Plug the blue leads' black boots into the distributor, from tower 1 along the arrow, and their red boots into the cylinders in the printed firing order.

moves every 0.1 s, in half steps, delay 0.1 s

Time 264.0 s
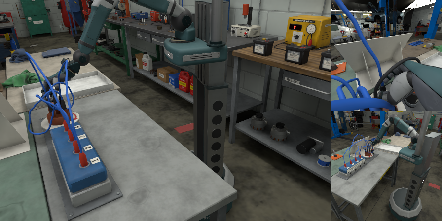C527 R369603504483574435405506532014t515525624i515565625m507543574e456496555

hold
Rt500501500
R497502504t500501500
Rt500502500
R500500502
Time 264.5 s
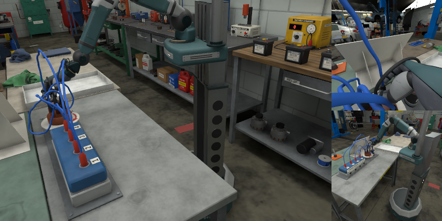C527 R369603504483574435405506532012t515527625i515565625m507543574e456496555

hold
Rt499501500
Rt500506500i500496500
R498502500
R498504500t500506500i500495500
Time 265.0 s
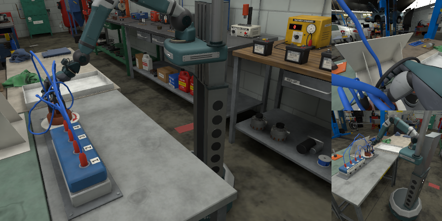C527 R369603504483574435405506532008t515531625i515564625m507543574e456496555

Rt500500499i501495500
Rt500499499i501495500
Ri501495500
R498502502t500513497i501490497
Rt502529490i504477489m500500497
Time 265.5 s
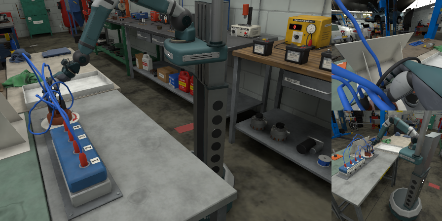C527 R369603504483573434405506532005t516530624i516558626m507543574e456496555

Rt504541480i507466479
Rt505542479i508465478m500500497
Rm500500497
Rm500500497
R498504502t505541478i508464478m500500497
R498510502t505542478m500500497
R499516504
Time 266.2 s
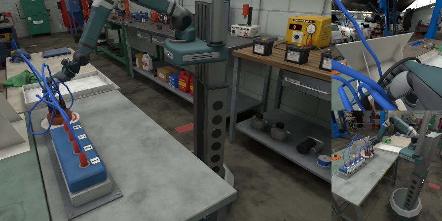C527 R369603504483573434405506532001t516534625i516556625m507544568e456496555

R501522504m500500497
R501526504
R501530504m500500497
R501532504
R502532502
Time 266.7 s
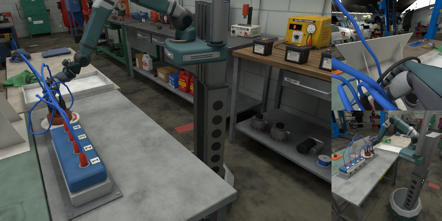C527 R369604504481573434405505532001t517533625i516556625m507544565e455497555

Rm500501499
hold
hold
R499524504
R498516502
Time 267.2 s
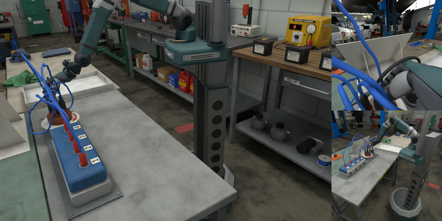C527 R369604504481573434405504532002t518533625i517557625m507545563e455497555

R498508502
R496502501
R496500501
R495498503
hold
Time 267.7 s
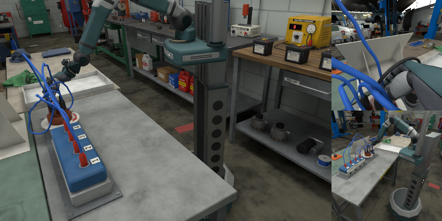C527 R369603504482573434405505532002t516534625i516556625m507545563e456496555

hold
hold
R498496502
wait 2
R497496504
hold
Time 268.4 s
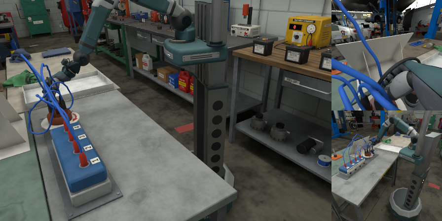C527 R369603504482573434405506532001t516534625i516557625m507545563e456496555

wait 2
R497498504t504538481i507467481m500500501
R497500504t502522491i503482492m500498503
Rt500503498i500501499m500500506
R497500506t500495500i499508501m499499507
R500500514497504504500i499509500
R504498529493506505500t500496500m500500502
R508496542491508507500i500503500m500500502
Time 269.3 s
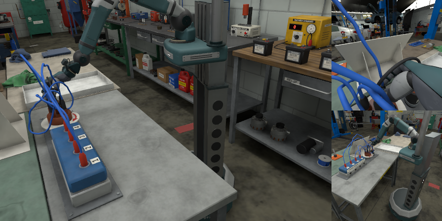C527 R369603505481572434405505532008t516529625i515563625m506543570e456496555

R511494548491510509500m500500502
R515494551493510507500t499500500i500499500
R521494553493510505500t500501500m500500502
R528492557495510503500t500501500m500500502
R536492556497508504500
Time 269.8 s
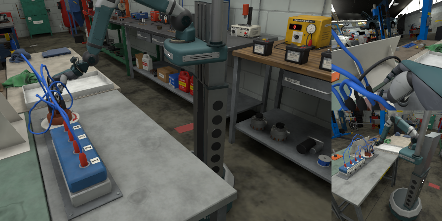C527 R372602517471566431408501540011t515528625i515566625m506543572e456493560

R545492551498506502500
R554488548498506500500
R561484543500504500500
R561484537500504500500
R547488527
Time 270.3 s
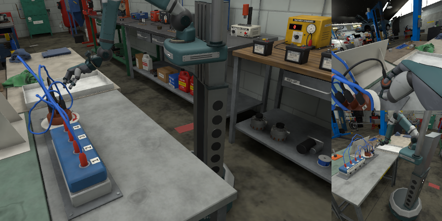C527 R383599530465564432411501546010t515529624i515565625m506543574e460485566

R530492516
R515496508
R508498503
R504500501
hold
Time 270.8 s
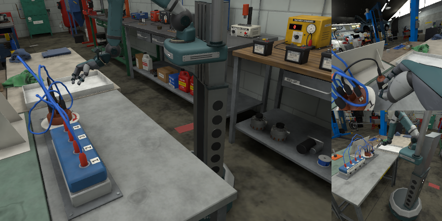C527 R392596536464564432412500547010t515529624i515565625m506543574e463481568

hold
R514492500502498500500t500494500i500506500
R531480498504496501500t500482500i500518500
R547468495508492501500t500481500i500518500
R560460490510488503500
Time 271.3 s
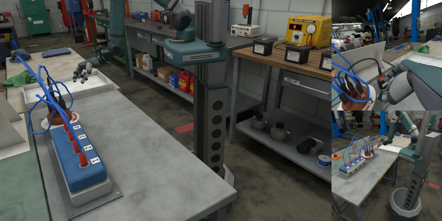C527 R397593535466566433411499545025t515519625i515576626m506543574e465478568

R568456479514482504500
R570454465516478502500t500498500
R565454453516474502500
R561454444516472504500
R552460445514474504500
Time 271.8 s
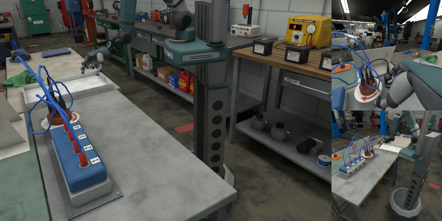C527 R415581528476574437404491526039t515509625i515584625m506543574e481466569

R545468452512476504500
R531478464508482503500
R519486479506490501500
R510492487502494500500
R505496493
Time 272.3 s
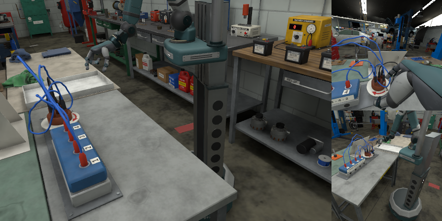C527 R424575519484579440401487510039t515509625i515584625m506543574e493460569

R503498494500498500500
hold
hold
hold
hold
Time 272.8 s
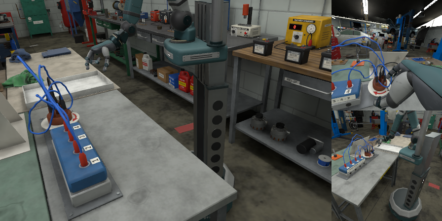C527 R424575518484579440401487509039t515509625i515584625m506543574e494460569

hold
hold
hold
hold
hold
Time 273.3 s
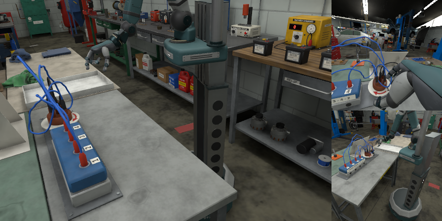C527 R424575518484579440401487509039t515509625i515584625m506543574e494460569

done
